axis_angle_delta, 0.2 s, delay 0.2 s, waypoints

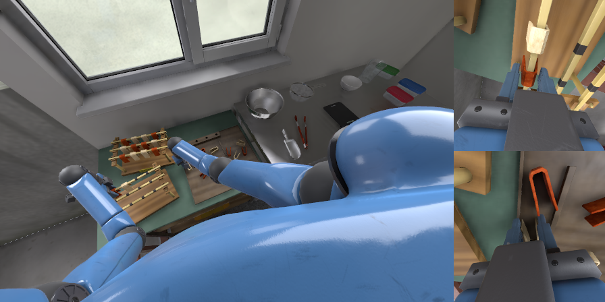R 561 51 31, 0 0 -100, 32 -95 0, 29. L 493 412 136, 1 2 -100, -98 -20 -2, 34. Base. Camera 93 -25 877, 47 -19 -86, -38 -92 0

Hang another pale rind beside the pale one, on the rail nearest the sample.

right position: -0.2 -0.1 3.9; rotation: 0.50 0.37 -0.78 7.9; gripper: 2.7
left position: -0.2 -3.1 3.8; rotation: -0.35 -0.82 0.45 9.7
base: 0.0 0.0 0.0
